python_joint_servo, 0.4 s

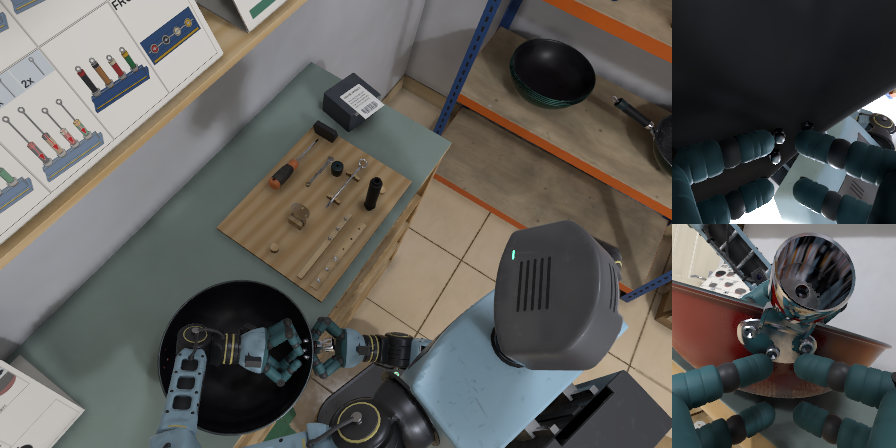R joints -29 -6 -39 91 130 -33 -81, 288 186 51, 56 80 21, 75 -59 29, 12, tips 19 -14 109, 19 14 109, -19 14 109, -19 -14 109. L joints 53 69 -89 97 -30 88 -78, 269 195 85, -58 -79 -18, 48 -51 71, 12, tips 19 14 109, 19 -14 109, -19 -14 109, -19 14 109. Torso joints 727. Base. Camera 105 348 1090, 32 -34 -88, -60 -80 9
right.servo_j([-0.506, -0.113, -0.687, 1.594, 2.263, -0.568, -1.415])
right.gripper.move(0.012)
right.move_thumb(0.019, -0.014, 0.109)
right.move_index(0.019, 0.014, 0.109)
right.move_middle(-0.019, 0.014, 0.109)
right.move_ring(-0.019, -0.014, 0.109)
left.servo_j([0.924, 1.212, -1.555, 1.689, -0.516, 1.533, -1.355])
left.gripper.move(0.012)
left.move_thumb(0.019, 0.014, 0.109)
left.move_index(0.019, -0.014, 0.109)
left.move_middle(-0.019, -0.014, 0.109)
left.move_ring(-0.019, 0.014, 0.109)
torso.move(0.727)
base.move(0.000, 0.000, 0.000)

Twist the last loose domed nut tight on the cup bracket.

right.servo_j([-0.516, -0.121, -0.694, 1.595, 2.258, -0.564, -1.424])
right.move_thumb(0.019, -0.014, 0.108)
right.move_middle(-0.019, 0.013, 0.108)
left.servo_j([0.924, 1.226, -1.553, 1.694, -0.515, 1.544, -1.358])
left.move_index(0.019, -0.013, 0.108)
